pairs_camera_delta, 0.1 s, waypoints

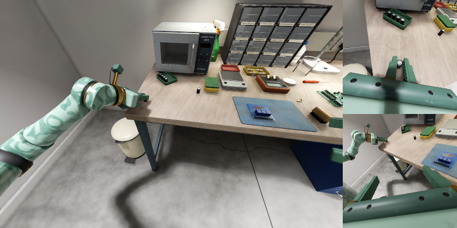R 301 41 202, -63 -11 77, 74 -38 55, 110. L -118 -77 496, 47 -11 87, 83 39 -40, 15. Camera 340, 0 -69 -73

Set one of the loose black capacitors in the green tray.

R: position x=+0 y=+0 z=+1 rotation rx=+0.1 ry=-0.1 rz=+0.0 | L: position x=+1 y=-16 z=-15 rotation rx=+0.2 ry=-0.1 rz=+0.0 grip=-3
